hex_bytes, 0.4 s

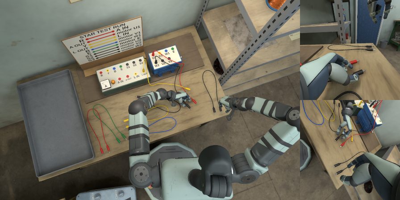R 412 1297 268, 17 94 -28, -54 33 78, 17, tips 13 19 104, 12 60 105, 6 36 62, -8 34 55. L 224 1421 326, 50 70 -51, -72 1 -69, 12, tips 13 -22 104, 13 -57 105, 6 -36 62, -8 -34 55. Base. Camera 2268, 0 97 24, 100 0 0

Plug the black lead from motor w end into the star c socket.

7FC7FF802800800800C9E8008008008008008008008008008008008007BF8098D7800800800DAC7F484A8127F27C781280080080080080180F800800800
